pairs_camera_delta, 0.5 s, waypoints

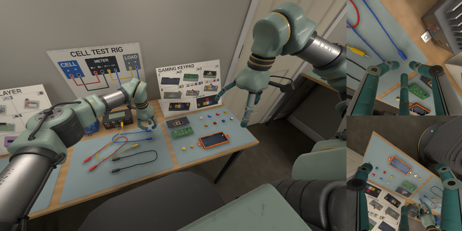R 237 -32 459, 0 71 71, -93 26 -26, 142, tips 0 -82 147, 71 41 147, -71 41 147. L -129 55 692, 9 68 72, -10 -72 69, 26, tips 0 21 147, 18 -11 147, -18 -10 147. Base. Camera 588, 0 -70 -71

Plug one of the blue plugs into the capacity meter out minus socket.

R: position x=+0 y=+0 z=+0 rotation rx=-0.1 ry=+0.0 rz=+0.0 | L: position x=+0 y=+2 z=+2 rotation rx=-0.2 ry=+2.0 rz=+2.0 grip=-1 index index_x=+0 index_y=+0 index_z=+0 middle middle_x=+0 middle_y=+0 middle_z=+0 | base forward=+0 left=+0 turn_left=+0.0
